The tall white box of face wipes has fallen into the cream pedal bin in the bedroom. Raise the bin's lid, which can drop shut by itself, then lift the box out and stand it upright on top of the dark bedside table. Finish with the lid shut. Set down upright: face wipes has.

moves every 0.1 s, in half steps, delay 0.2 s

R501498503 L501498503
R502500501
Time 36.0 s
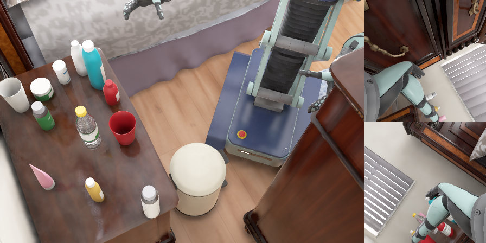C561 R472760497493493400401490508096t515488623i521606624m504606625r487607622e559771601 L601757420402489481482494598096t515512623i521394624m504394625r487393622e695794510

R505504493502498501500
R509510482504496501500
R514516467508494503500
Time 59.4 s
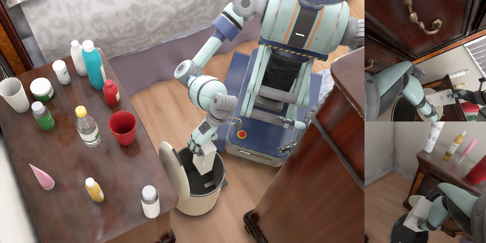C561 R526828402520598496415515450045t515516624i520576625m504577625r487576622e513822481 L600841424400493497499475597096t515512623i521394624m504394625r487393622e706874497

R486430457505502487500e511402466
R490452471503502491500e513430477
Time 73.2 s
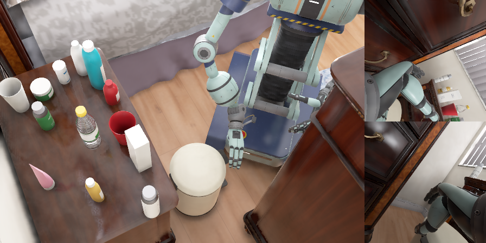C561 R566901419494579439493439421068t515505624i521588626m504588625r487588622e529821511 L600799423400493497499475597096t515512623i521394624m504394625r487393622e707831497

R499498502
hold
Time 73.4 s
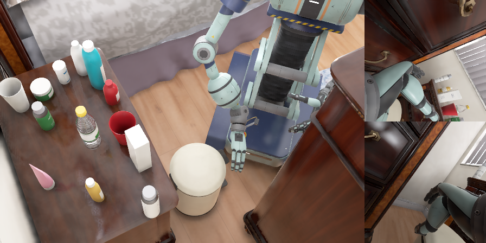C561 R567900417494580440492440421068t515505624i521588626m504588625r487588622e530821510 L600799423400493497499475597096t515512623i521394624m504394625r487393622e707831497

hold
hold
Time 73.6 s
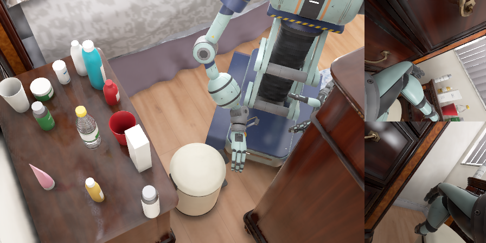C561 R566900417495580440492440421068t515505624i521588626m504588625r487588622e529821510 L600799423400493497499475597096t515512623i521394624m504394625r487393622e707831497

hold
R499498502
hold
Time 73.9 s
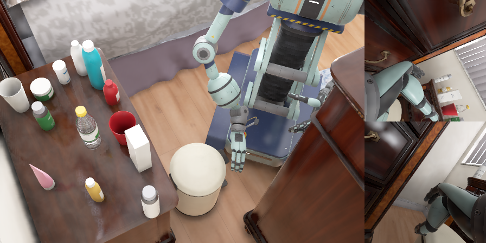C561 R566900417495580440492440421068t515505624i521588626m504588625r487588622e529821510 L600799423400493497499475597096t515512623i521394624m504394625r487393622e707831497

hold
hold
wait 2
